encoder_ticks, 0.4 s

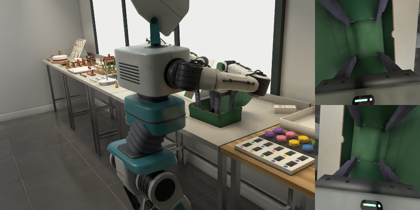R joints 75 14 -80 84 78 -87 -23, 474 12 45, -1 15 -99, 100 2 0, 89. L joints 102 35 -116 98 101 -65 -31, 472 144 46, 0 -11 -99, -100 -2 0, 90. Torso joints 352. Base. Camera -600 -1045 582, 51 81 -30, 83 -55 -6
2902,2208,1140,3005,2941,1060,1786,89,3206,2449,733,3163,3193,1309,1697,90,352,0,0,2048

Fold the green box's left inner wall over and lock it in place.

2825,2320,1219,3081,2980,1180,1716,89,3208,2448,741,3162,3201,1305,1703,90,352,0,0,2048
